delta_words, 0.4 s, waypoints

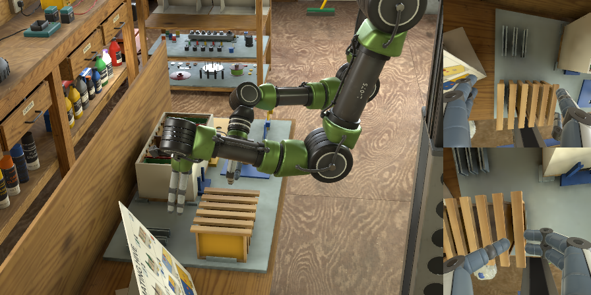R -12 951 1483, -16 98 -13, 14 15 98, 20, tips 0 -19 129, 12 18 130, -12 18 130. L -135 881 1349, -11 98 18, 19 -16 97, 126, tips 0 75 145, 12 -73 147, -12 -74 147. Base. Camera 1089, -2 49 87, 100 4 0

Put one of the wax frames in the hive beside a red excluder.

R down 35 away 1 tipaway 0 open 1t500500500i500500500m500500500 L right 0t500500500i500500500m500500500 B500500500
